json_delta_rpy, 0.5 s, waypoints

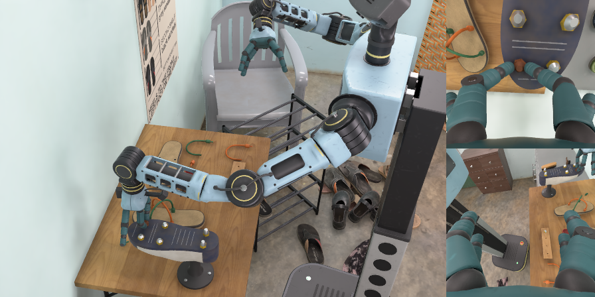R 389 -101 418, -30 80 -51, 95 24 -19, 112, tips 19 -66 131, 19 66 131, -19 66 131, -19 -66 131. L 570 424 185, 0 0 -100, -25 97 0, 12, tips 18 12 132, 19 -16 132, -19 -94 113, -19 95 113. Base. Camera -13 1266 1341, 27 -70 -66, -93 -37 0

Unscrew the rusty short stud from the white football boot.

{"right": {"position": {"x": 0.2, "y": -0.4, "z": -0.1}}, "left": {"position": {"x": -10.7, "y": 12.0, "z": -1.0}, "rotation": {"roll": 0.1, "pitch": -0.3, "yaw": 53.6}, "grip": 0.00, "thumb": {"thumb_x": 0.4, "thumb_y": -8.4, "thumb_z": -2.8}, "index": {"index_x": 0.0, "index_y": 8.8, "index_z": -2.9}, "middle": {"middle_x": 0.0, "middle_y": 0.4, "middle_z": 0.4}, "ring": {"ring_x": 0.0, "ring_y": -0.3, "ring_z": 0.2}}, "base": {"forward": 0.1, "left": 0.0, "turn_left": 0.0}}
